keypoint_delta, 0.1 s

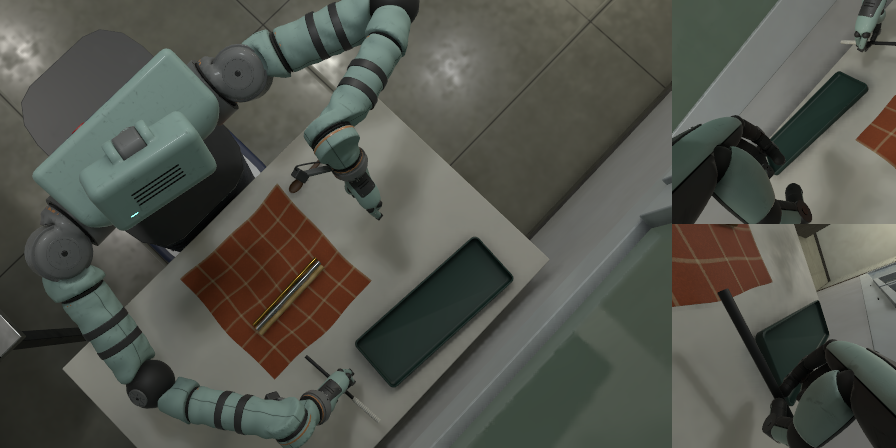R 18 1385 -160, 26 94 -23, 64 1 77, 0, tips 15 30 90, 16 46 91, 5 37 56. L 52 1216 203, -1 100 1, -70 -1 72, 14, tips 14 -21 91, 14 -58 92, 5 -37 62. Base. Camera 1451, 0 99 13, 100 0 0

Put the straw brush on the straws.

R470490522497501498503501505t501503499i500498499m500500500 L500500500502500496496500503t499500500i500500500m500500500 B500500500
